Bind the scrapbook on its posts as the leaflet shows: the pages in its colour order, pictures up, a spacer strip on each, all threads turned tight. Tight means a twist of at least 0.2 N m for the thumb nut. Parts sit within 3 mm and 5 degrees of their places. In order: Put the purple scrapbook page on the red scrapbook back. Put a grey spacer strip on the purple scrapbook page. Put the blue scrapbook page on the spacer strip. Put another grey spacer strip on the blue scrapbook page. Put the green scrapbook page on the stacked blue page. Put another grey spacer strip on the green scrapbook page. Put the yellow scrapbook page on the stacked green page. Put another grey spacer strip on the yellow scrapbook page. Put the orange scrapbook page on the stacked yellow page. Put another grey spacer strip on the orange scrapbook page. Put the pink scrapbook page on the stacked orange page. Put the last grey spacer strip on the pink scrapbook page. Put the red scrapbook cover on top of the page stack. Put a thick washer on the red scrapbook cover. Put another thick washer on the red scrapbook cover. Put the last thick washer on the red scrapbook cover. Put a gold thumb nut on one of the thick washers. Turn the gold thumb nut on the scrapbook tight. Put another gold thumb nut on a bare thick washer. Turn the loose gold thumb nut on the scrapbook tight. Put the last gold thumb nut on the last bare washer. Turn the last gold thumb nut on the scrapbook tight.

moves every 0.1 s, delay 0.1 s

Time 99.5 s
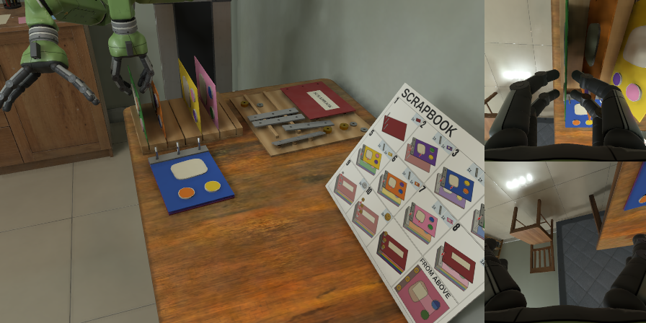C537 R389619450509577436600494507126t518399627i518601629m482603628r482399629e402592562 L425629498499600500594500533018t518517646i518483647m482483647r482517647e474570559

Lt500496500i500505500m500506500r500495500
Lt500496500i500505500m500506500r500495500
Lt500496500i500505500m500506500r500495500
Lt500496500i500505500m500506500r500495500
Lt500496501i500505500r500495500
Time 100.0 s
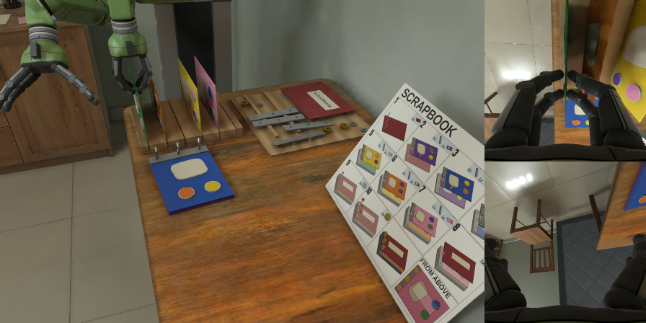C537 R389619450509577436600494507126t518399627i518601629m482603628r482399629e402592562 L425629498499600500594500533004t518510646i518491647m482492647r482509647e474570559

Lt500496500i500504500m500501499r500499499
Lt500496498i500508497m500510496r500491496
Lt500485491i500523486m500525485r500476486
Lt500476485i500535475m500537474r500464476
Lt500474482i500537471m500539470r500460471
L500497501t500474483i500536473m500539471r500461472
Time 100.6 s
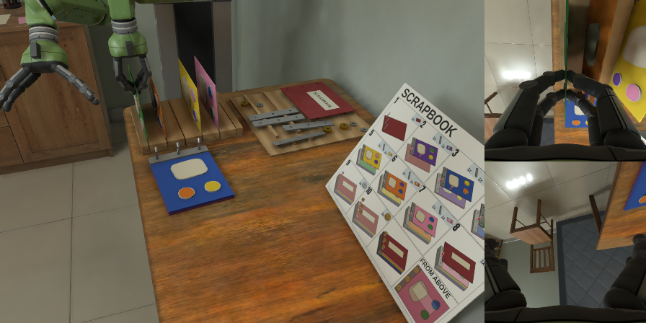C537 R389619450509577436600494507126t518399627i518601629m482603628r482399629e402592562 L425629498499600500594500533000t518506646i518495646m482495646r482507646e474570559

R505497502501499499500 L501488501t500475484
R510495502503498498500 L501478501
R514494502504497497500 L503468495
R517493502505496497500 L505462489
R521491502507495496500 L507457481
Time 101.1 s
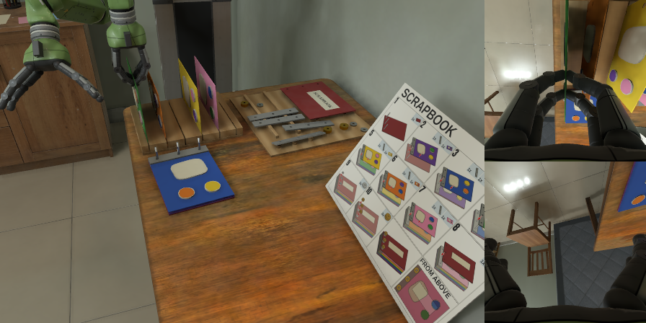C537 R392618450513579439599491509126t518399627i518601629m482603628r482399629e402590560 L425621498499600500594501533000t518506645i518495646m482495646r482506646e474566558

R525490502508494495500 L509455476
R526489502508493494500 L510453473
R527488502508493494500e499492491 L511453473e496469476
R527488503509493494500e500487481 L512454473e498475476
R527488503509493494500e501483481 L515457473499500502500e498488485
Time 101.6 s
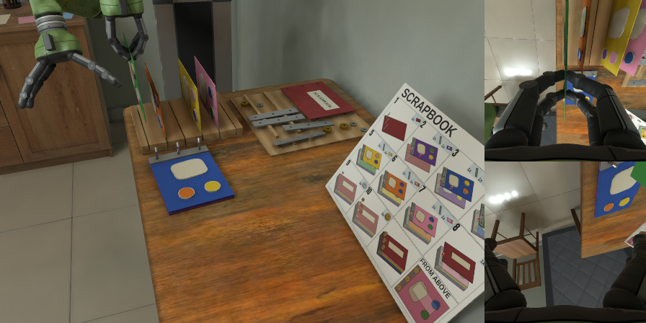C537 R405614451525584452597481517126t518399627i518601629m482603628r482399629e403585554 L430598485499600500594501533000t518506645i518495646m482495646r482506646e473551548

R527489502509493494500 L525466472497500506500
R527490503509494494500 L536477472496499510500
R529488502509494494500 L545490473495499513500
R528489503508493495500 L549500476494499516500
R527489503508493495500 L551506478494499517500
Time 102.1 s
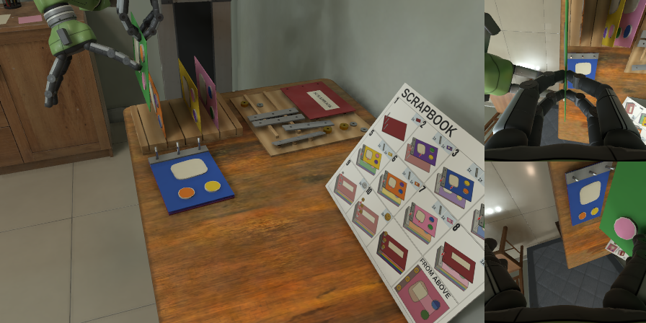C537 R419608453539587470591467524126t518399627i518601629m482603628r482399629e404577545 L444583470487599495593514534000t518506645i518495646m482495646r482506646e481548540

R527489503509493494500 L550506478493498517500
R527489502509494494500 L549506478493498517500
R526490502508494494500 L549507478494498517500
R527490502508494494500 L550507478494499516500
R527489503509493494500 L550507478493499516500
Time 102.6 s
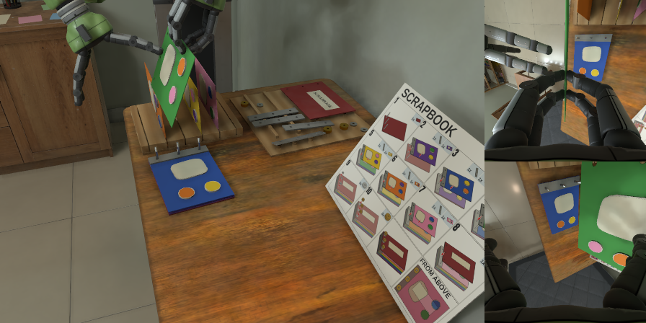C537 R434603454550586488585455528126t518399627i518601629m482603628r482399629e406569536 L469586457457589483583546533000t518506645i518495646m482495646r482506646e501559539

R527489503509493494500 L545506480493498515500
R527490503508494494500 L540506483494498514500
R527490503508494494500 L530504487496499511500
R526490503508494494500 L520502492497499507500
R526490502508493494500 L509500497498499503500
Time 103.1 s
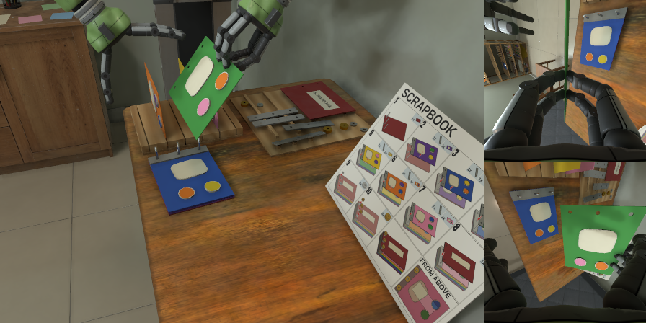C537 R448598455559580508576442529126t518399627i518601629m482603628r482399629e409559527 L491589446437573474567568528000t518506645i518495646m482495646r482506646e517563537

R525491503508494494500e509487478 L502500500
R526492504507494495500 L500499501
R525497505506495496500e510501485 Le500491499
R521502505504497497500e509508492
R515509506502499498500e506511498
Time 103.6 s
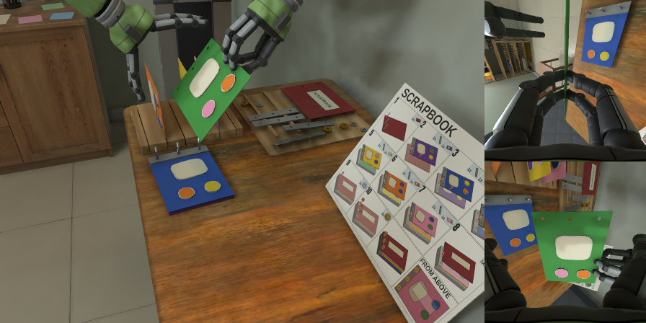C537 R463595457564572527566430528126t518399627i518601629m482603628r482399629e415555518 L493589445435571472565571528000t518506645i518495646m482495646r482506646e519562537

R511509506e505510500 Le500500497
R507506505
R503503503
hold
hold
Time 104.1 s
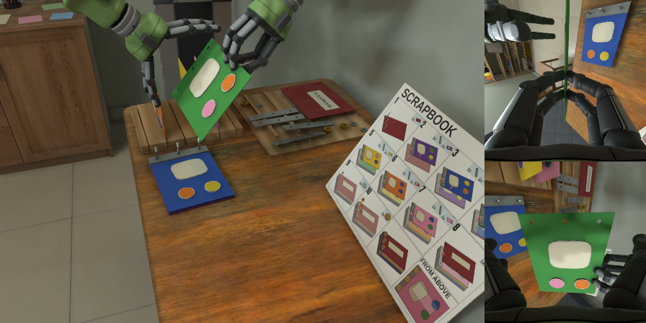C537 R468598459565571528565429528126t518399627i518601629m482603628r482399629e417558518 L493589445435571472565570528000t518506645i518495646m482495646r482506646e519562537

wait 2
L499499502
R499499502
L498499502
R499499502 L499499502
R499499502
hold
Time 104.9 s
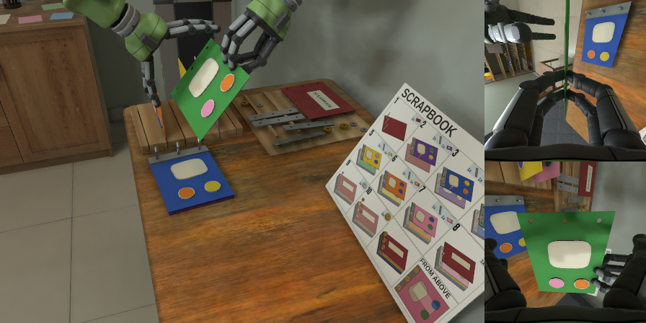C537 R468598459565571528565429528126t518399627i518601629m482603628r482399629e417558519 L493590445435571472565570528000t518506645i518495646m482495646r482506646e518562537

hold
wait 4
R505504500501500498500
R511510499502500496500t500501500i500499500m500499501r500501500
R515514501501500496500i500501500r500499500
R516515504i500501499r500499499 Li500537473m500538472r500462473
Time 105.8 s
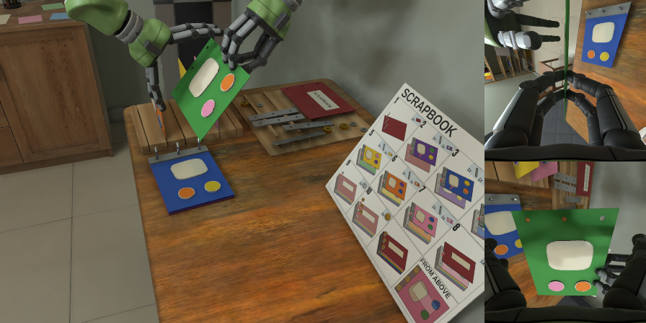C537 R471601458567568529562426526126t518399627i518599630m482602629r482400630e417559517 L493590445435571472565570528000t518506645i518495646m482495646r482506646e518562537

R514512506500501499500
R510509506m500499500
R505505504
hold
hold
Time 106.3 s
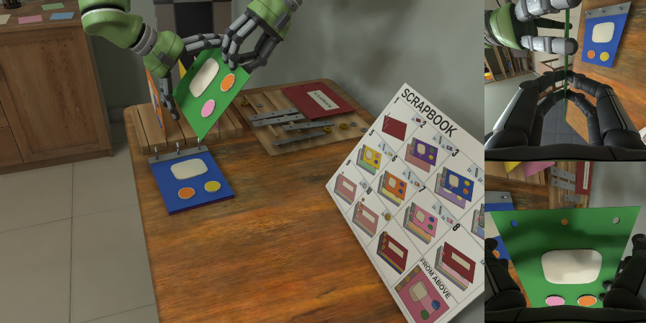C537 R476606460569567529562426526126t518400627i518600630m482600630r482400630e420563518 L493589445435571472565570528000t518506645i518495646m482495646r482506646e518562537

Rt500504503i500497502m500497502r500503502
Rt500509508i500490506m500491505r500510506
Rt500513511i500487509m500487509r500513509
Rt500511509i500488508m500487508r500512508
Rm500493505
Rt500504501i500492504m500492504r500508504 L499498502500500501500
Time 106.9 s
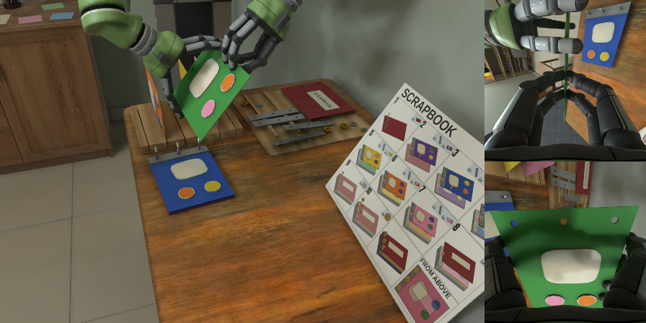C537 R476606460569567529562425526126t518411637i518590637m482590637r482410637e420563518 L493590445435571472565570528000t518506645i518495646m482495646r482506646e518562537

R500499502t500514506i500475510m500475510r500524510
Rt500526508i500458512m500457512r500542512
Rt500525509i500459512m500458512r500543512 L500499501
Rt500525509
hold
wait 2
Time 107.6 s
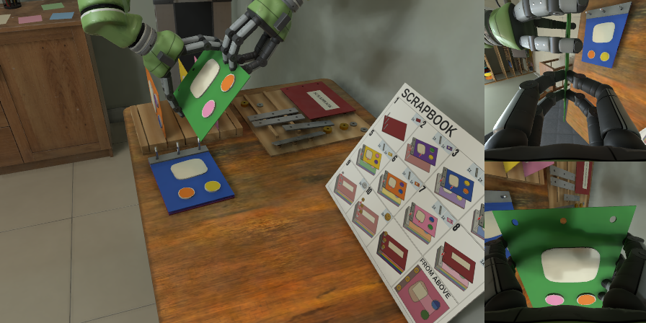C537 R476606460569566529561425525126t518414638i518586638m482586638r482413638e420563518 L493590445435571472565571527000t518506645i518495646m482495646r482506646e519562537

L499498501500500500500t500480488i500529481m500531480r500471482
Lt500493497i500511495m500512495r500489495
Lt500501500i500499500m500499500r500501500
Lt500501500
Lt500501500i500498500m500499500r500501500
Lt500501499i500498499m500498499r500501499
Lt500505499i500493499m500493499r500505499
Lt500508499i500492500m500491499r500508499
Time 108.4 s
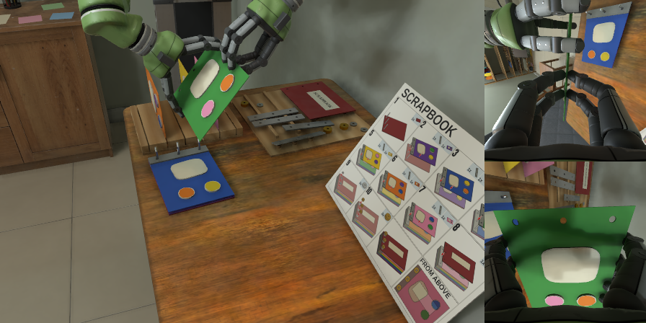C537 R476606460569566529561425525126t518414638i518586638m482586638r482413638e420563518 L493589445435571472565571527001t518510646i518493646m482492647r482509647e518562537

Lt500508500i500493501r500508500
L500500502t500503501r500505500
Lt500499501i500498501m500499501r500501501
hold
hold
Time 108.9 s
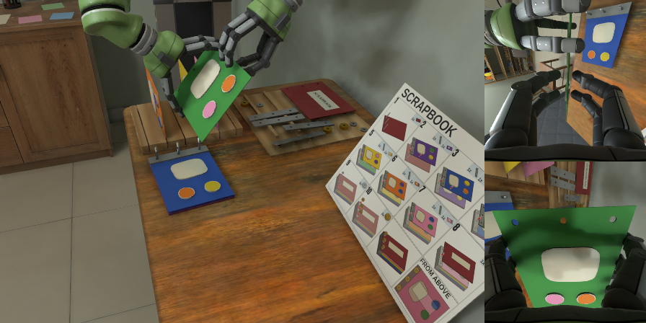C537 R476606460569567529562425526126t518414638i518586638m482586638r482413638e420563518 L493590445435571472565571527016t518517646i518485646m482484647r482517646e518562537

Lr500499500
hold
R498500501
R494506499t500526509i500463511m500461511r500542512
R488514498
R484523497499500503500
R483528498497500507500 L499499500t500503500i500497500m500497500r500502500
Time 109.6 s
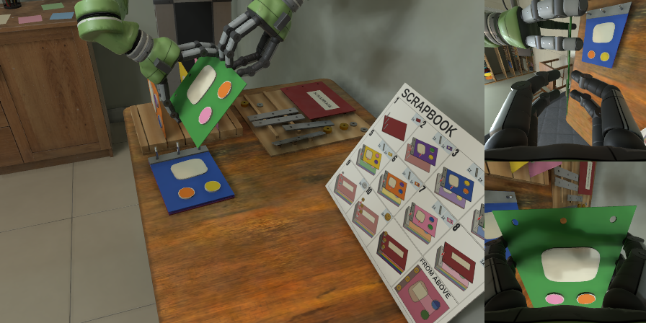C537 R473611459568567529562426526126t518414638i518586638m482586638r482413638e419564518 L493590445435571472565571527015t518516646i518485647m482484647r482517647e519562537

R487530501495500512500 L501499492t500509500i500491500m500491500r500508500
R491531504493501515500 L504499482t500512500i500488500m500488500r500511500
R493530505493501516500 L508499469
R494529506493500516500 L511501461501498500500r500506500
R494528505493500515500 L516505463502494498500
